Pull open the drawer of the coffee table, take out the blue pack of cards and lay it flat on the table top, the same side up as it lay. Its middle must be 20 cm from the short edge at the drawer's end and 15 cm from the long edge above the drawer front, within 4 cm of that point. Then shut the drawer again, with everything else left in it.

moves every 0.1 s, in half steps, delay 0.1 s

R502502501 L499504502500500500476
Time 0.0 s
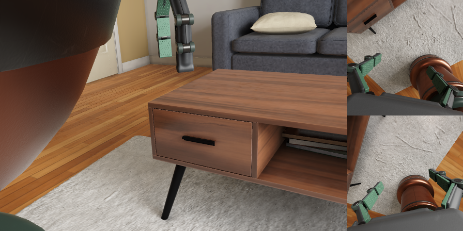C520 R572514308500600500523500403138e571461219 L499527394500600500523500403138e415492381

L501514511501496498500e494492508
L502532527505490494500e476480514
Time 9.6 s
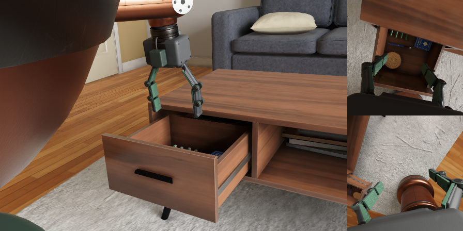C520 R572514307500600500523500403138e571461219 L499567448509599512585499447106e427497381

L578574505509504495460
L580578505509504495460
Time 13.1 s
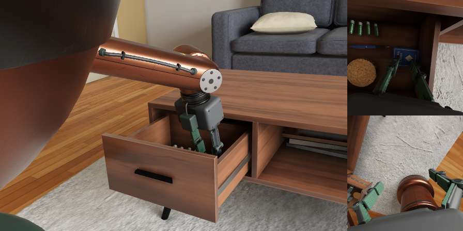C520 R572514307500600500523500403138e571461219 L517598436518596519570501429036e439503374

L503502512498582499540
L501504511498582499540
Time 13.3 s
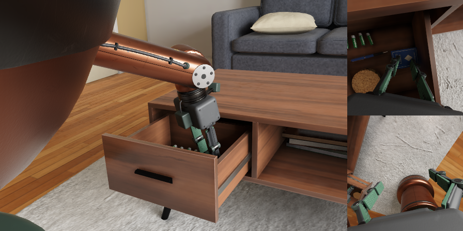C520 R572514307500600500523500403138e571461219 L518598437522597513549501413036e436500382

L501504511498582499540
L504502511497584500534
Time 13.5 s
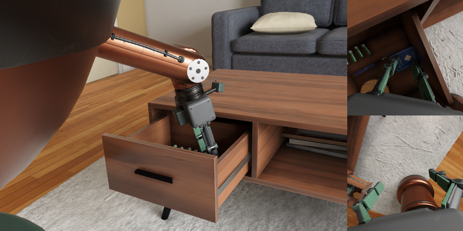C520 R572514307500600500523500403138e571461219 L518598437525596507525501403048e435495389

L503502510499584502500
L503502512499580502500
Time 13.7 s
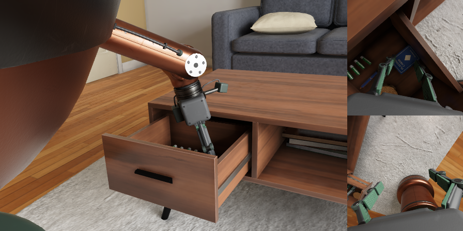C520 R572514307500600500523500403138e571461219 L518598438526596500499501400066e436491396

L500512510499572502500
L503522510498560499500
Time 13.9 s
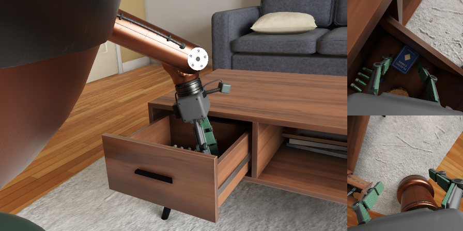C520 R572514307500600500523500403138e571461219 L518598439525597494473501404082e439487402

L502538504498538499500
L502546504500518500470
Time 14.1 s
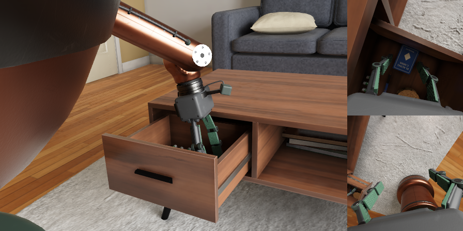C520 R572514307500600500523500403138e571461219 L518599440523597488454500411082e444485405

L500538500
hold
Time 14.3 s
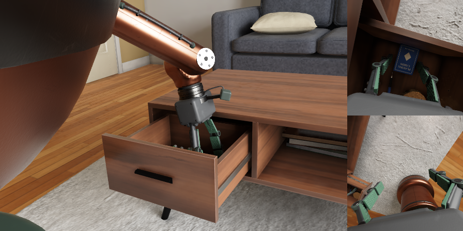C520 R572514307500600500523500403138e571461219 L519603440523596486447500415082e448486405

hold
hold
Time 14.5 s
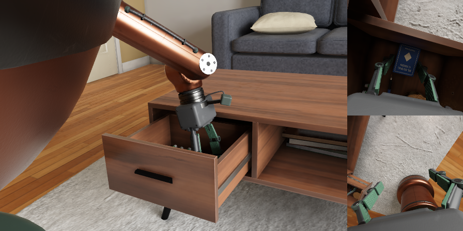C520 R572514307500600500523500403138e571461219 L519605440522596486447500415070e450487404

hold
hold
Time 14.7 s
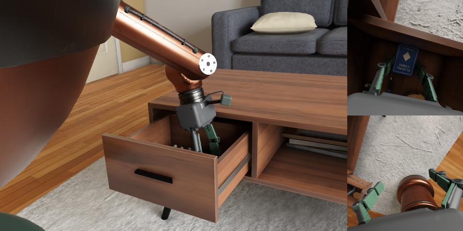C520 R572514307500600500523500403138e571461219 L518605440522597487447501415065e450487404

hold
hold
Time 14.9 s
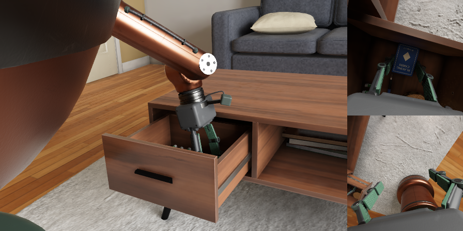C520 R572514307500600500523500403138e571461219 L518605440522597487447501415065e450487404

hold
L496482505
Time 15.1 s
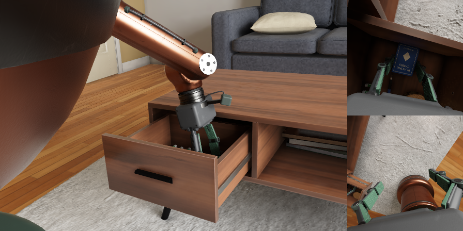C520 R572514307500600500523500403138e571461219 L518605440522597487447501415065e450487404

L491458508500498500500
L487428513500492500500
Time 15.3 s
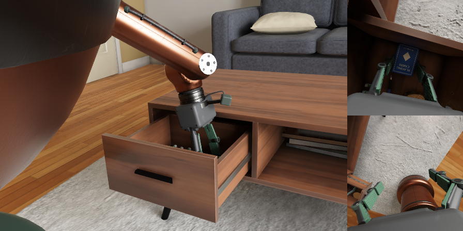C520 R572514307500600500523500403138e571461219 L518604440522597487447500415065e449487404

L487410510498484499500
L488394509497476500500
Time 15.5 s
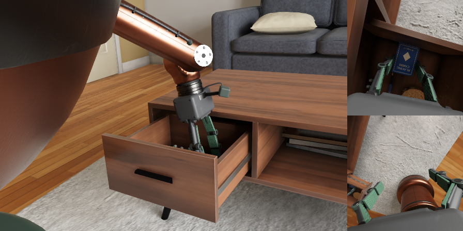C520 R572514307500600500523500403138e571461219 L517598441522597488449501414065e443484407

L490384510497472500500
L491380511498468499500
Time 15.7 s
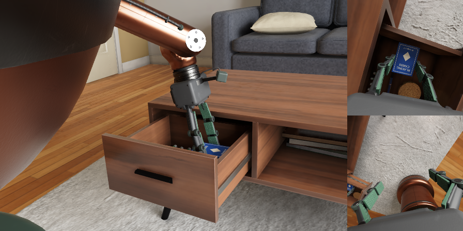C520 R572514307500600500523500403138e571461219 L516588442523597489455501411065e435479409

L493382515498464499500
L502388530498452499500e449460510
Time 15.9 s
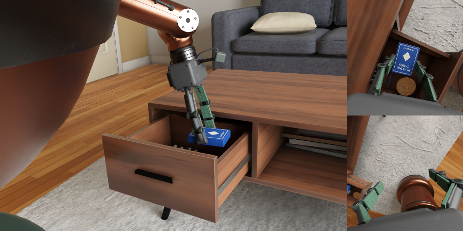C520 R572514307500600500523500403138e571461219 L515577443524597492464501407065e428474411

L514400547497440500500
L528432571497428500500
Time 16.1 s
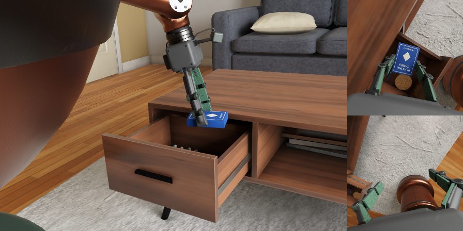C520 R572514307500600500523500403138e571461219 L515566444525597495477501403065e423470412

L540464588498422499500
L551494601500418500500
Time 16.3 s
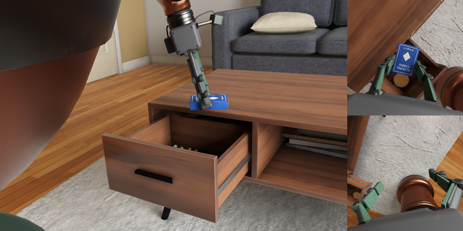C520 R572514307500600500523500403138e571461219 L517558450526597500499500400065e423470412

L555510604502418501500
L557518606502418501500
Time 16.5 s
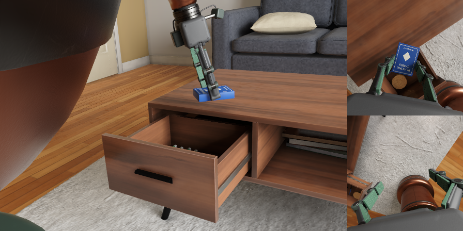C520 R572514307500600500523500403138e571461219 L521556459525597506524499403065e429473412

L555522604503418500500
L553524598503424500500
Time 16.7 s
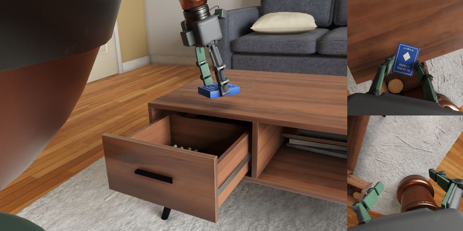C520 R572514308500600500523500403138e571461219 L526557469522597512548499413065e439477412

L549526587503432500500
L538528568503450500500
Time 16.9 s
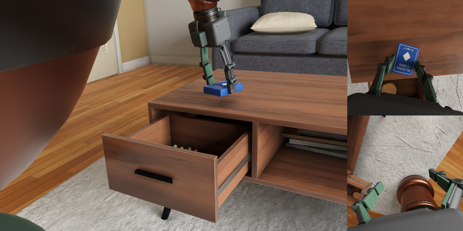C520 R572514308500600500523500403138e571461219 L531559478519597517569499428065e450479412

L527532549503468500500
L518536532503484500500
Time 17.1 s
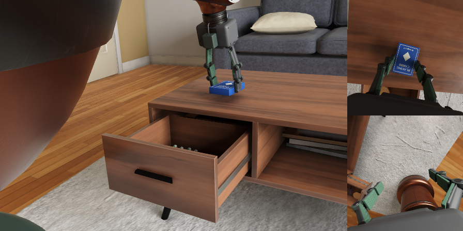C520 R572514307500600500523500403138e571461219 L535561485515597520581499441065e461480412

L514536521
L507526513502498501500
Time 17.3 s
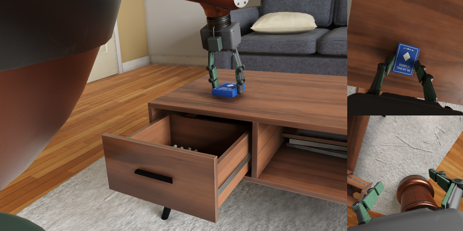C520 R572514307500600500523500403138e571461219 L536564488514597521585499447065e467479412

hold
hold
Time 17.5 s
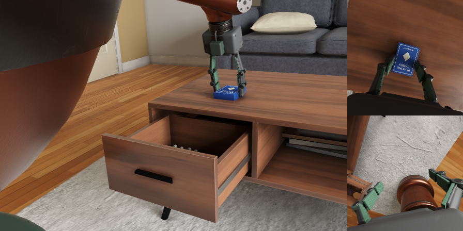C520 R572514307500600500523500403138e571461219 L537566489514597522585500448065e471479411

hold
hold
L500508500500500500519
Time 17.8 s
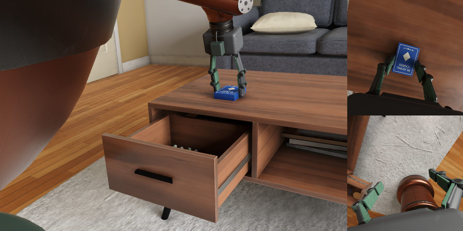C520 R572514307500600500523500403138e571461219 L537566490513597522585500448065e471479411

hold
hold
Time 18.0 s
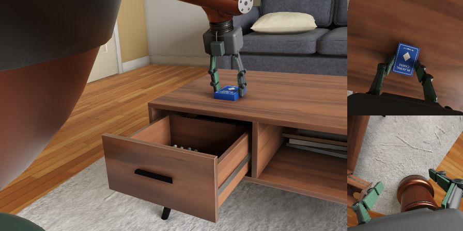C520 R572514307500600500523500403138e571461219 L537566489513597522585500448065e471479411

hold
hold
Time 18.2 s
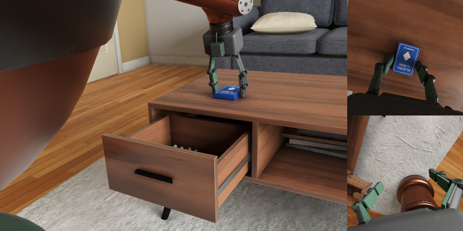C520 R572514307500600500523500403138e571461219 L537567489513597522585500448077e471479411

hold
L500500503
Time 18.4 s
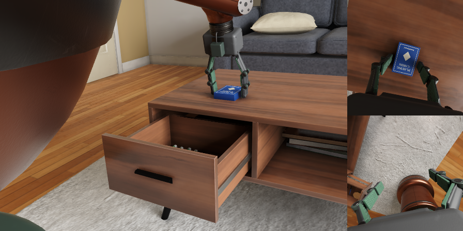C520 R572514307500600500523500403138e571461219 L537567489513597522585500448084e471479411

L498480499
L492458491
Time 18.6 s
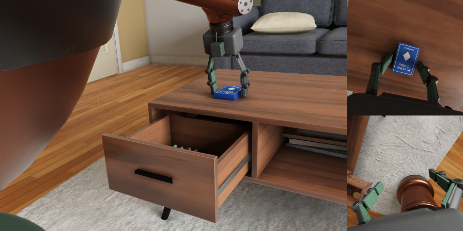C520 R572514307500600500523500403138e571461219 L537567489513597522585500448084e471479411

L473452463501500498500
L449464435504500498500
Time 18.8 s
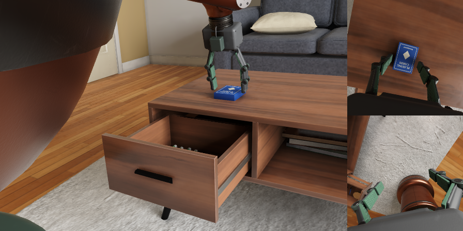C520 R572514308500600500523500403138e571461219 L536562488513596523585500448084e468479412

L431488410505500497500
L425506401507500495500
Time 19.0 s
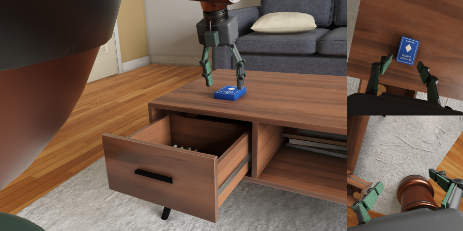C520 R572514307500600500523500403138e571461219 L531558481514596525585501448084e457481411

L422518395505500494500
L422522395505500494500
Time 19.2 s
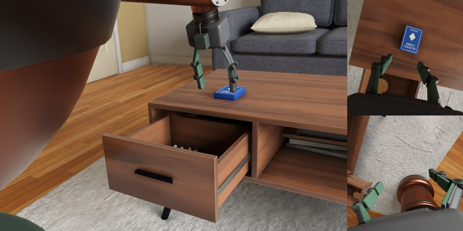C520 R572514307500600500523500403138e571461219 L525558472516595527585501448084e444484406

L421522397505500497500
L421522397505500497500
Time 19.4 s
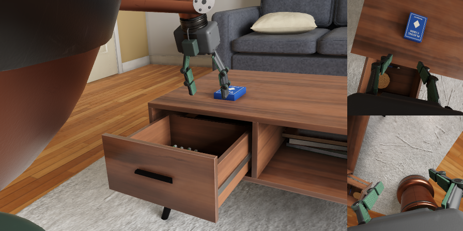C520 R572514307500600500523500403138e571461219 L518560462518594529585500448084e433487400

L422522395505500497500
L422522395507500495500
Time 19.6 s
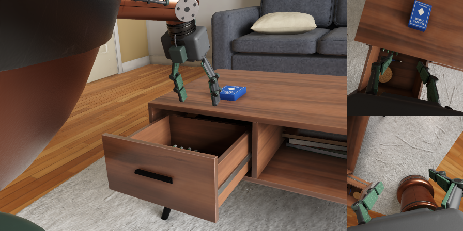C520 R572514307500600500523500403138e571461219 L510561453518593531585501448084e423489393

L423522397507500495500
L422522398507500495500
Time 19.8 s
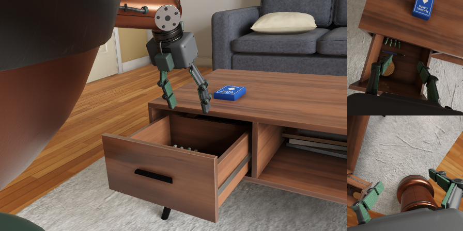C520 R572514307500600500523500403138e571461219 L503562443520592533585500448084e414489384

L423522397505500497500
L422522395505500497500
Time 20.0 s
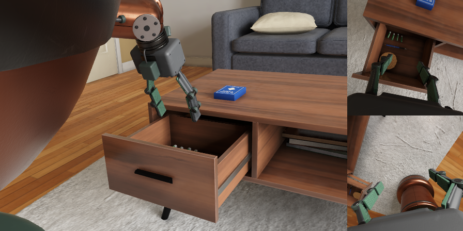C520 R572514307500600500523500403138e571461219 L496564434521591535585500448084e406489375

L422524395507500495500e422472388
L425532401507500495500
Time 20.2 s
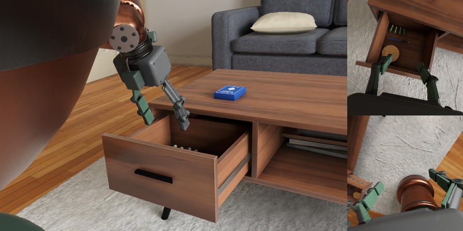C520 R572514307500600500523500403138e571461219 L489565424522590537585500448084e399488365

L444556426505502497500
L465578454504500498500
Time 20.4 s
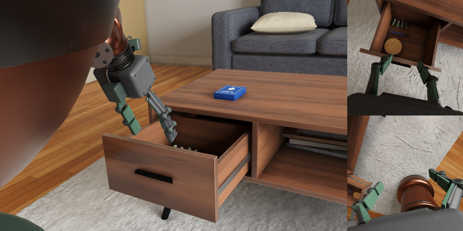C520 R572514307500600500523500403138e571461219 L483568415524589539585500448084e392485354

L487582485
L498570499
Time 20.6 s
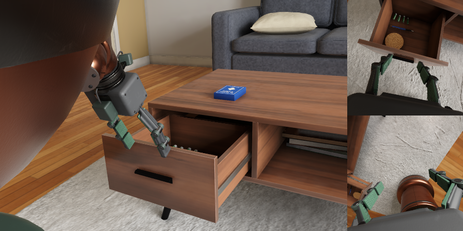C520 R572514307500600500523500403138e571461219 L480575411524588540585501448084e391486347

L503542505
hold
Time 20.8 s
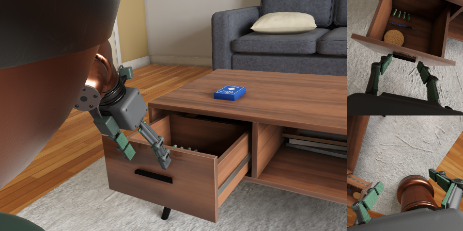C520 R572514307500600500523500403138e571461219 L480581411524588541585501448084e394488345

hold
hold
